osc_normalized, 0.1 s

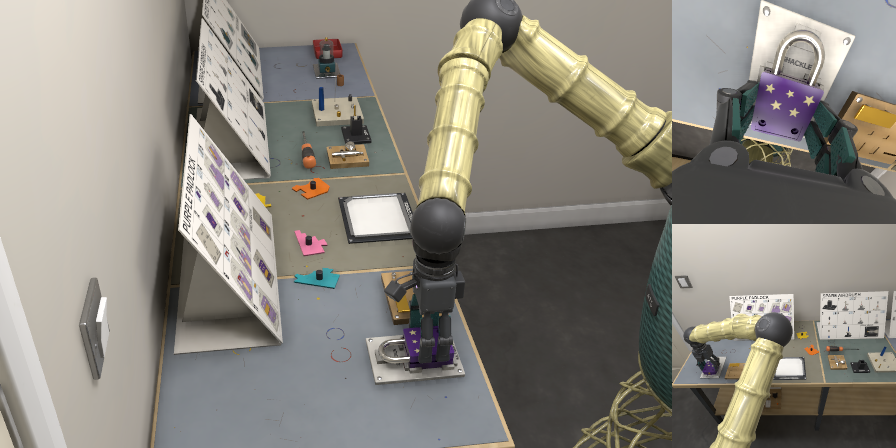R 602 115 47, 0 1 -100, 19 -98 -1, 70. Base. Camera 679 1081 930, 7 -83 -56, -100 -8 -1

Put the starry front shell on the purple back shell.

[0.002, -0.001, -0.007, 0.000, 0.000, 0.000, -0.07, 0.000, 0.000, 0.000]
